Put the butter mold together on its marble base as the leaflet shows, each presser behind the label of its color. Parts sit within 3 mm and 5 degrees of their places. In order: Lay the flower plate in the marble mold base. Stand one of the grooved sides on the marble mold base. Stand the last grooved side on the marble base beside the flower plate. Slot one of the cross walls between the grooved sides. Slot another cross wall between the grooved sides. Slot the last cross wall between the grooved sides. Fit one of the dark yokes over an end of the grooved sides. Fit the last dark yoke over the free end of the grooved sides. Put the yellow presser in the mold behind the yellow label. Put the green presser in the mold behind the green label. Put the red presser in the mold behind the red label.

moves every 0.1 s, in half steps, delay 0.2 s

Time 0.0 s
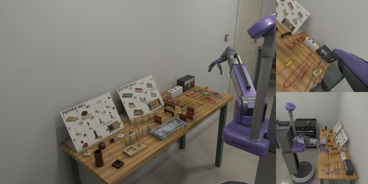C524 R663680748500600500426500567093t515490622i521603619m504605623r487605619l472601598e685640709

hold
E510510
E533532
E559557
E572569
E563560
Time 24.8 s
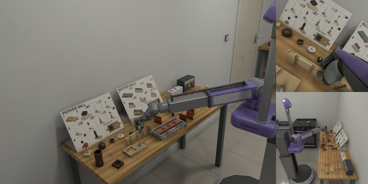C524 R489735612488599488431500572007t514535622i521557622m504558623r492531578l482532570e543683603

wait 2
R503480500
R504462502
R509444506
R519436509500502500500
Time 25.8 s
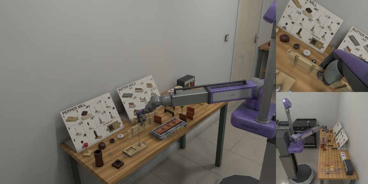C524 R495720615488599489432500573007t514535622i521557622m504558623r492531578l482532570e547672604

R595484550500508500500
R595494550500506500500
R596496552499506498500
R596498552499508498500
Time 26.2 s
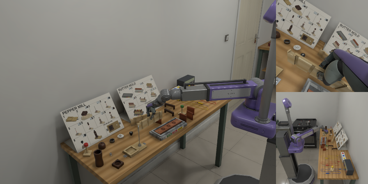C524 R514715625487598488436500576007t514535622i521557622m504558623r492531578l482532570e564666612

R587502546499506498500
R576504541499506498500
R558512533
R540522521
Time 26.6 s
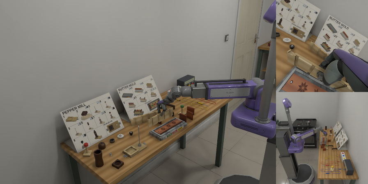C524 R533716636487598488439502579007t514535622i521557622m504558623r492531578l482532570e583666620

R520526510502502499500
R508526504
R501516502
hold
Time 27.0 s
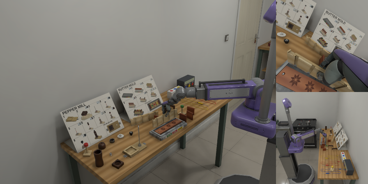C524 R540721640487599488441502580007t514535622i521557622m504558623r492531578l482532570e592670624

hold
R503496500
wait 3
R503498500498498501500
R503498500498494501500
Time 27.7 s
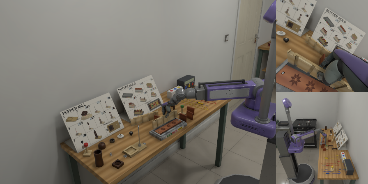C524 R540722640487599489441502581007t514535622i521557622m504558623r492531578l482532570e591672624

R501500502498492501500
R501502502498492501500
R503504500
R503506500
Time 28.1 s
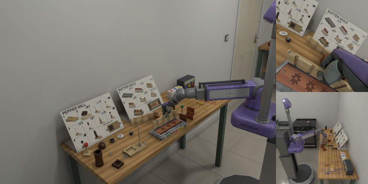C524 R540723640487598487437502578007t514535622i521557622m504558623r492531578l482532570e592672625

R503508500
R503508500
R503508500
R501508502
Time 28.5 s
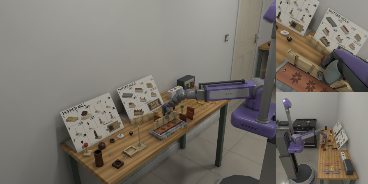C524 R540725640487598487436502577007t514535622i521557622m504558623r492531578l482532570e592673625

R501508502
R501508502
R503508500
R503508500
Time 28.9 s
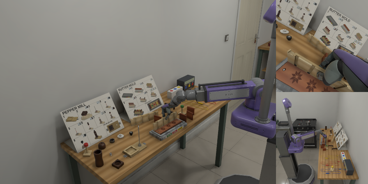C524 R540727640487598487436502577007t514535622i521557622m504558623r492531578l482532570e592675625

R501506502
R501500502
hold
hold
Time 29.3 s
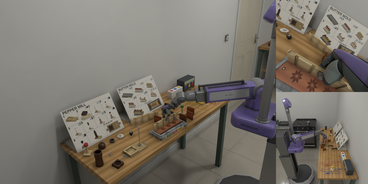C524 R540729640487598487436502577007t514535622i521557622m504558623r492531578l482532570e592677626

hold
R503500500t501502500i500501500m500501500
Rt499500500i500499500m500501500
Rt500499500i500501500
R501498502
R501496502t500499500m500501500
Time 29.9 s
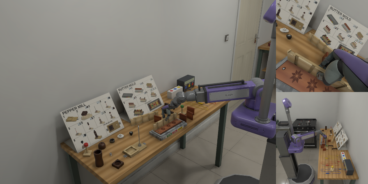C524 R540729640487598487436502577011t514534623i521559622m504560623r492531578l482532570e592677626

R501494502i500501500
R503480500t500495499i500505500m499505500
R501466502t501495499i501508501m501506500
R496454505502500499500i502506500m502505500
R487450509502502496500t501498500i502503500
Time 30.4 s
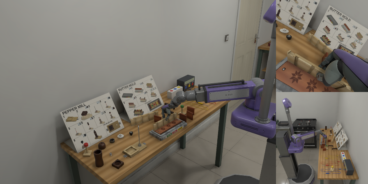C524 R540727640487598487436502577014t514532622i521561622m503561623r492531578l482532570e592675626

R467460523507504490500m502501500
R445472537514504485500m501501500
R424488549519506479500i501500500
R414500559521510475500
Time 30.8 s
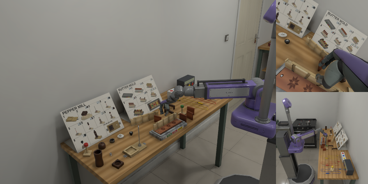C524 R537718643491599489438503578024t515528622i523567623m506566623r492531578l482532570e587668626

R408506561521510475500
R410510559520510473500
R414514559520510473500
R422518553518508477500
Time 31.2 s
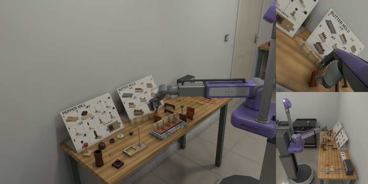C524 R519717655509600504443502582024t515528622i524567623m506567623r492531578l482532571e559666630

R443526541514506482500
R464534526509504489500
R485536513
R496530505503500500500
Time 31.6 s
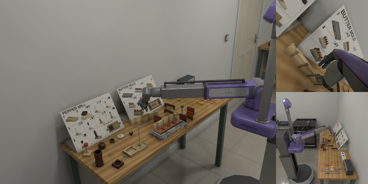C524 R502722666527595515449501586024t515528622i524567623m506567623r492531578l482532571e532672634

R503516500
hold
hold
hold
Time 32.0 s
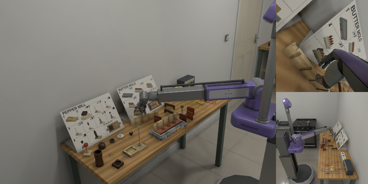C524 R500728668529594518449500586024t515528622i524567623m506567623r492531578l482532571e528678635

hold
R506500498500504500500
R511504495500510500500
R511512495500510500500
R509518499500506500500
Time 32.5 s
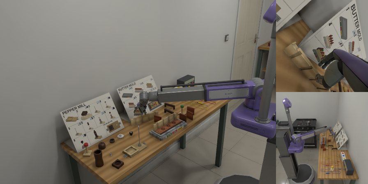C524 R501729668530594517451500587024t515528622i524567623m506567623r492531578l482532571e528678635

R506522501500504500500
R503524500
R503516500
R503504500
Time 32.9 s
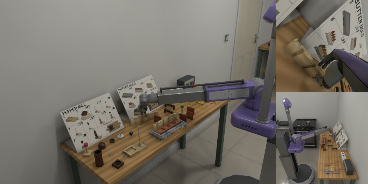C524 R502734667531594516455500589024t515528622i524567623m506567623r492531578l482532571e528682634

hold
hold
Rt501511500i497494499m498493500
hold
Ri498494499m499493500
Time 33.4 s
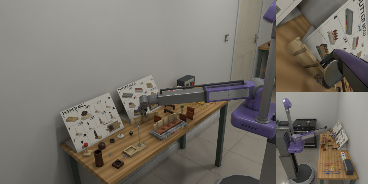C524 R502735667531594516455500589024t515528622i524566623m506567623r492531578l482532571e527684634

Ri500494499
Rt501505500i500494499m500496500
Rt501507499i500494499m499495499
Rt501510497i500494498m499494498
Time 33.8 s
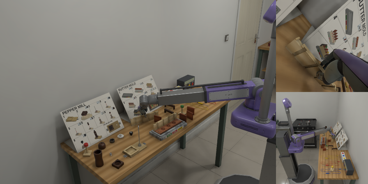C524 R502735667531594516455500589009t516536623i521560622m504560623r492531578l482532571e527684634

Rt501512496i499493498
Rt501515494i499492498m501495497
Ri499494499
hold
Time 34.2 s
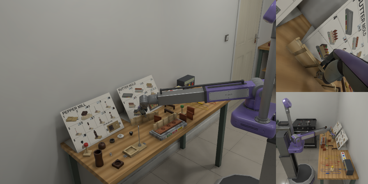C524 R502735667531594516455500589008t516536623i521559622m503559623r492531578l482532571e527684634

hold
R503484500
R503468500
R503452500
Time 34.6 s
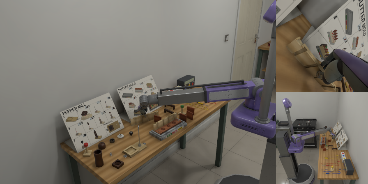C524 R502735667531594516455500589007t516537623i521559622m504559623r492531578l482532571e527684634

R502440499
R502442499
R503456500
R503474500
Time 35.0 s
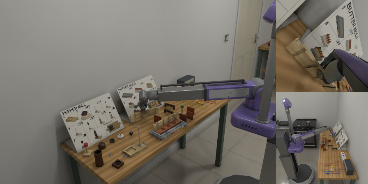C524 R502723667531594516455500589007t516537623i521559622m504559623r492531578l482532571e528674634

hold
hold
hold
hold
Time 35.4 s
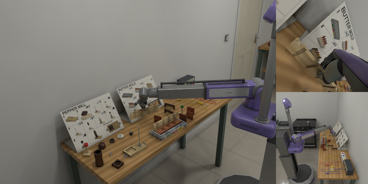C524 R502721667531594516455500589007t516537623i521559622m504559623r492531578l482532571e528671634

hold
R503498500
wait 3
B500497500
B499487500
B498474500
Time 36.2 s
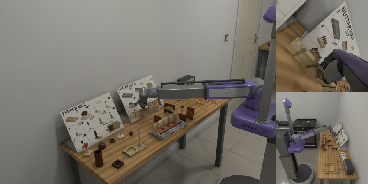C524 R502721667531594516455500589007t516537623i521559622m504559623r492531578l482532571e528671634

B498462500
B497452500
B497444500
B497441500
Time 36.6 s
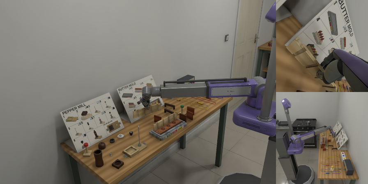C524 R509721674531594516455500589007t516537623i521559622m504559623r492531578l482532571e535671641

B496440500
B496443499
B497448499
B498458500
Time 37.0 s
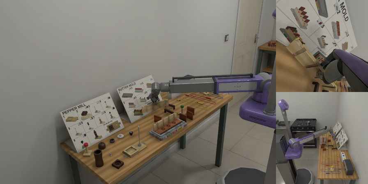C524 R528721692531594515455500589007t516537623i521559622m504559623r492531578l482532571e553671659

B498469500
B499482500
hold
R500498497
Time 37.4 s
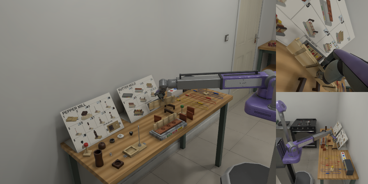C524 R542721706531594515455500589007t516537623i521559622m504559623r492531578l482532571e567671672

hold
hold
hold
R503482500
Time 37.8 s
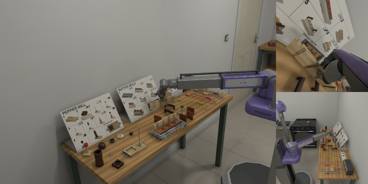C524 R542721707531594516455500589007t516537623i521559622m504559623r492531578l482532571e568671673

R502466496500496500500
R503454488500488500500
R508450480500478500500
R508456467500464500500
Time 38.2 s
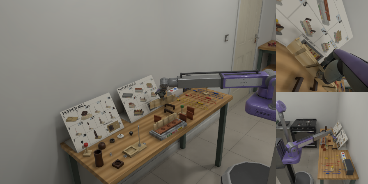C524 R543718707531594516454500589007t516537623i521559622m504559623r492531578l482532571e569669673

R509466457500450500500
R511478450500442500500
R512486447498440501500
R512490447498440501500
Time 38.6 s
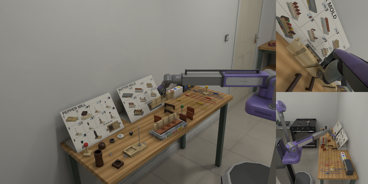C524 R543709700526594523433500574007t516537623i521559622m504559623r492531578l482532571e577661668

R513492449500438500500
R513494449499438498500
R512494447497438500500
R510492449498438501500
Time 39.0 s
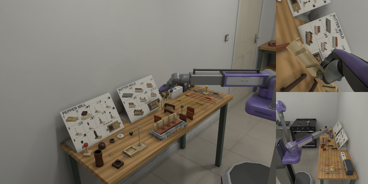C524 R545707689513594533407500536007t516537623i521559622m504559623r492531578l482532571e591659665

R511492450498438501500
R511492450499438498500
R511494450499436498500
R511494450497436500500
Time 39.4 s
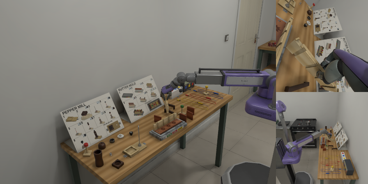C524 R546706677497594535401501490007t516537623i521559622m504559623r492531578l482532571e600659665

R512494452497438500500
R512494452499438498500
R510494451499438498500
R510494451499438498500
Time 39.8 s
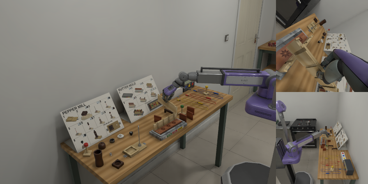C524 R548705666482594530417502445007t516537623i521559622m504559623r492531578l482532571e603657667

R510494451499436498500
R510492451499436498500
R510492451499436498500
R510494451498438497500
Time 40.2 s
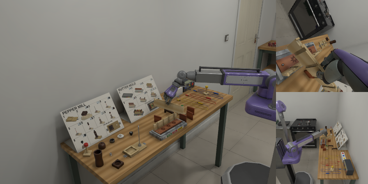C524 R549704655471594520451503413007t516537623i521559622m504559623r492531578l482532571e600656669

R510496451498438497500
R508500453499436498500
R507504451499436498500
R508512453500438497500
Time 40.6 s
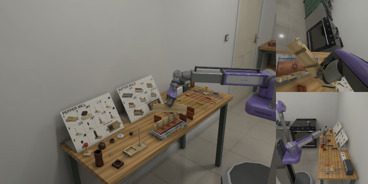C524 R551703644466594505496503400007t516537623i521559622m504559623r492531578l482532571e591655668

R507522455500440497500
R505532462499450498500
R504542468500458500500
R505552477500470500500
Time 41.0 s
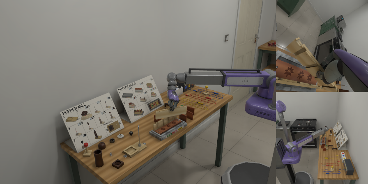C524 R552706633467594489541504409007t516537623i521559622m504559623r492531578l482532571e579658661

R503558488500482497500
R502548496
R502534499500498500500
R503514500
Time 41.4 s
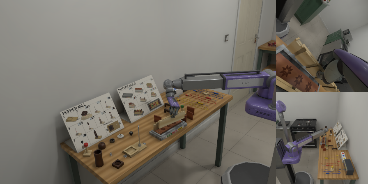C524 R552718627471594482561504421007t516537623i521559622m504559623r492531578l482532571e573668656

hold
hold
R503498500
hold
hold
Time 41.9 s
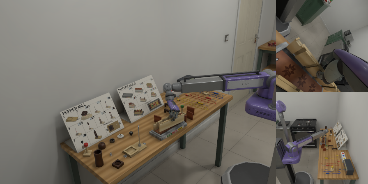C524 R552722627471594482562504422007t516537623i521559622m504559623r492531578l482532571e572672656

R503496500
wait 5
R501496502500498500500
R501496502500494497500
R498498501501492494500
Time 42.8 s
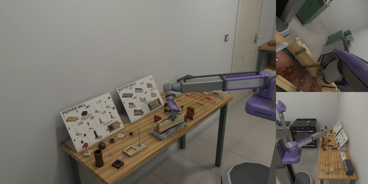C524 R552723627472594482562504422007t516537623i521559622m504559623r492531578l482532571e572672656

R497498502501490494500
R498500501
R502504499502498499500
R503508500
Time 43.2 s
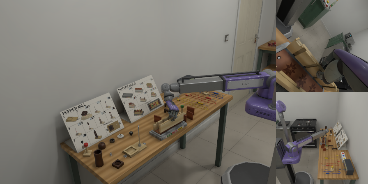C524 R552723627476595481567502426007t516537623i521559622m504559623r492531578l482532571e568672656

R503508500
R503506500
R503506500
R503508500
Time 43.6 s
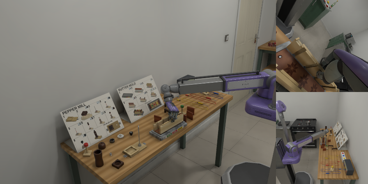C524 R552725627476595481567502426007t516537623i521559622m504559623r492531578l482532571e568674655

R503508500
R503508500
R503508500
R503506500
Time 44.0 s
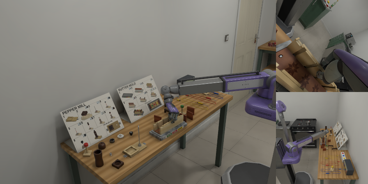C524 R552727627476595481567502426007t515537623i521559622m504559623r492531578l482532571e568676655

R503496500
hold
hold
hold
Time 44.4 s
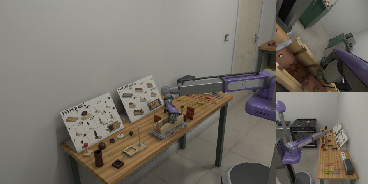C524 R552728627476595481567502426007t515537623i521559622m504559623r492531578l482532571e568677655

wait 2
R501488502
R503478500
R503474500
R503478500
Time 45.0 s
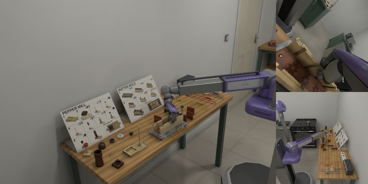C524 R552727627476595481567502426007t515537623i521559622m504559623r492531578l482532571e568676655

R503486500
hold
hold
hold
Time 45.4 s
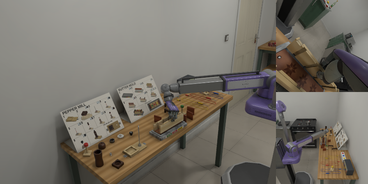C524 R552723627476595481567502426007t515537623i521559622m504559623r492531578l482532571e568673655

hold
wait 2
R501498502498498501500
R501502502
R503506500498500501500
